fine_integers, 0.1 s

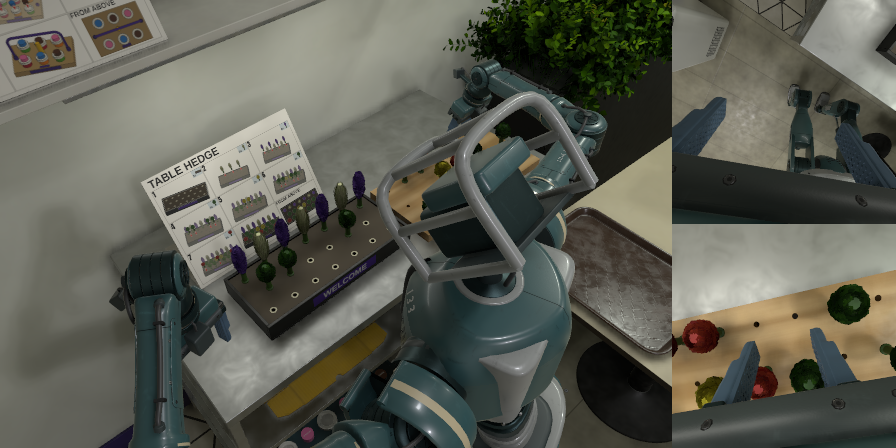R 347 -699 991, 31 -11 -94, -32 -95 1, 52. L 361 297 1183, 1 0 -100, 0 -100 0, 110. Base. Camera -81 519 1897, 41 -57 -71, -84 -53 -6
34704,-69908,99078,29991,-4945,5092,5180,36081,29748,118345,-31413,16,-143,11000,0,0,0

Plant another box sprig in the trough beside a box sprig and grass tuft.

33631,-74371,98677,29931,-4942,5098,5180,36078,29724,118310,-31409,15,-136,11000,-4,-9,-1
